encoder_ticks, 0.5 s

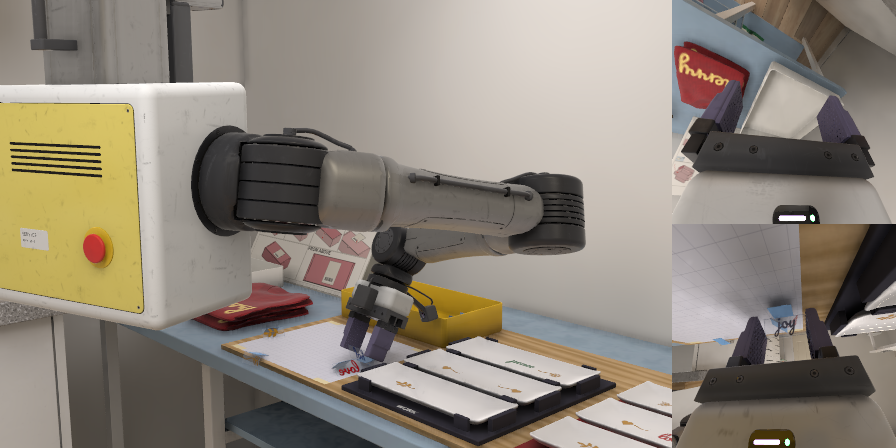R joints 79 38 -103 106 105 -75 -98, 399 -126 40, -44 16 -88, -32 -95 -1, 50. L joints 77 82 -66 115 93 -101 34, 407 449 236, 0 0 -100, 0 100 0, 94. Torso joints 376. Base. Camera -752 -802 475, 83 53 -17, 53 -85 -1
2951,2476,880,3257,3244,1190,935,50,2924,2976,1294,3360,3106,903,2432,94,376,0,0,2048

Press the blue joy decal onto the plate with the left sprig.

3044,2329,781,3390,2798,1181,1334,47,2923,2976,1294,3360,3106,903,2431,94,376,0,0,2048
